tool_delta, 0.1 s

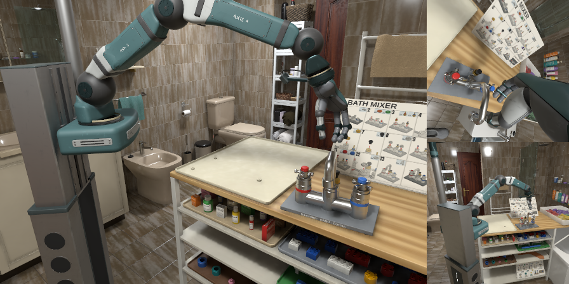R 292 226 704, -14 90 -41, 89 30 35, 36, tips 15 21 124, 24 72 125, 6 72 125. Base. Camera 1359, -1 31 95, 100 4 0

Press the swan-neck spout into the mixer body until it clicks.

R499501500497509517499t501500499i500500500m500500499 B500500500
